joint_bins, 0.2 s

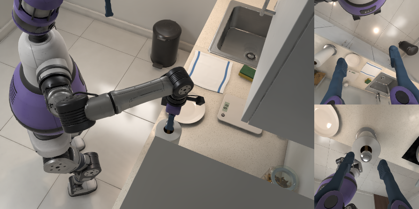R joints -4 134 5 87 -47 92 38, 405 -504 1219, 0 -1 -100, -60 -80 1, 58. L joints 163 -6 -114 57 -14 110 -119, 305 -47 1399, 0 0 -100, 0 100 0, 100. Torso joints 236. Camera 68 -1007 2153, 27 51 -82, 92 -38 7

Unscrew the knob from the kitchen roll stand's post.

130 128 122 133 130 121 202 148 128 128 128 128 128 128 128 255 128
